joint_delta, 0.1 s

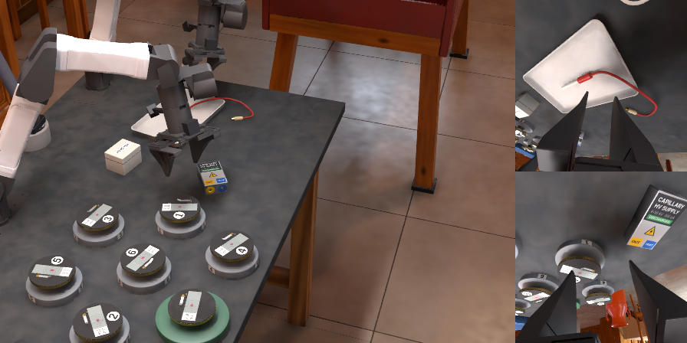R joints 24 27 75 68 107 58, 443 -145 99, 27 -20 -94, 58 82 -1, 75. L joints 3 15 93 73 72 -57, 369 265 92, -4 -31 -95, 86 47 -19, 35. Camera 906 -1489 1115, -17 79 -59, 98 22 1

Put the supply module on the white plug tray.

R547534460509551623500 L501489519508465369500
